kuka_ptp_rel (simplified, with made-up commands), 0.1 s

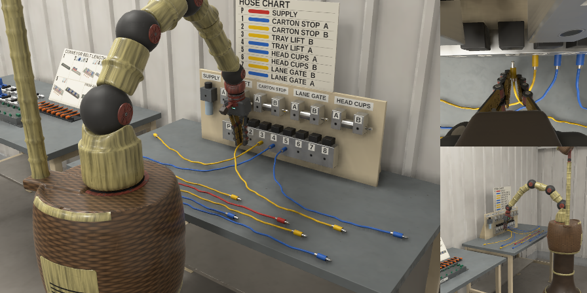R joints 7 41 21 78 -3 30 11, 742 -90 91, 17 -5 -98, -25 -97 1, 14. Torso joints 340. Base. Camera -930 -726 805, 85 37 -38, 39 -92 -2

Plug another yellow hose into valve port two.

PTP_REL {A1 0.08, A2 0.24, A3 -0.08, A4 -0.34, A5 0.33, A6 -0.27, A7 -0.34}
GRIP(0.0)
